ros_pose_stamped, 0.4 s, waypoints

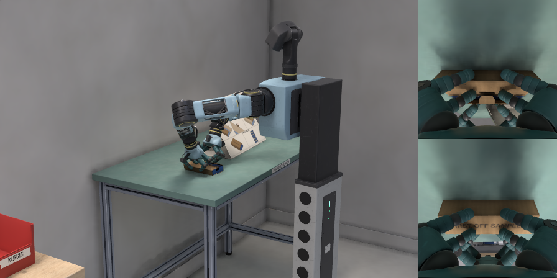R 418 109 889, -3 46 -89, -100 -7 0, 36, tips 19 -26 111, 19 26 110, -19 27 111, -19 -27 111. L 412 170 876, 3 -42 -91, 100 7 0, 37, tips 19 27 111, 19 -26 111, -19 -25 110, -19 26 110. Base. Camera -1290 2094 1684, 63 -74 -25, -76 -65 -1
right_pose: {position: {x: 0.4176, y: 0.1088, z: 0.8888}, orientation: {x: -0.712, y: 0.661, z: 0.171, w: 0.161}}
right_gripper: {position: 0.0362}
right_thumb: {thumb_x: 0.0187, thumb_y: -0.0263, thumb_z: 0.1106}
right_index: {index_x: 0.0186, index_y: 0.0261, index_z: 0.1104}
right_middle: {middle_x: -0.0186, middle_y: 0.0265, middle_z: 0.1109}
right_ring: {ring_x: -0.0186, ring_y: -0.0266, ring_z: 0.1111}
left_pose: {position: {x: 0.4121, y: 0.1697, z: 0.8757}, orientation: {x: 0.665, y: 0.715, z: -0.144, w: 0.158}}
left_gripper: {position: 0.0366}
left_thumb: {thumb_x: 0.0186, thumb_y: 0.0266, thumb_z: 0.1110}
left_index: {index_x: 0.0186, index_y: -0.0262, index_z: 0.1107}
left_middle: {middle_x: -0.0186, middle_y: -0.0254, middle_z: 0.1096}
left_ring: {ring_x: -0.0186, ring_y: 0.0256, ring_z: 0.1098}
base: {forward: 0.0000, left: 0.0000, turn_left: 0.000}

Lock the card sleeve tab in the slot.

right_pose: {position: {x: 0.4177, y: 0.1093, z: 0.8817}, orientation: {x: -0.713, y: 0.662, z: 0.170, w: 0.159}}
right_gripper: {position: 0.0365}
right_thumb: {thumb_x: 0.0187, thumb_y: -0.0269, thumb_z: 0.1109}
right_index: {index_x: 0.0186, index_y: 0.0266, index_z: 0.1104}
right_middle: {middle_x: -0.0186, middle_y: 0.0276, middle_z: 0.1119}
right_ring: {ring_x: -0.0186, ring_y: -0.0283, ring_z: 0.1118}
left_pose: {position: {x: 0.4118, y: 0.1720, z: 0.8729}, orientation: {x: 0.665, y: 0.716, z: -0.143, w: 0.156}}
left_gripper: {position: 0.0369}
left_thumb: {thumb_x: 0.0186, thumb_y: 0.0264, thumb_z: 0.1112}
left_index: {index_x: 0.0186, index_y: -0.0261, index_z: 0.1107}
left_middle: {middle_x: -0.0186, middle_y: -0.0326, middle_z: 0.1128}
left_ring: {ring_x: -0.0186, ring_y: 0.0321, ring_z: 0.1123}
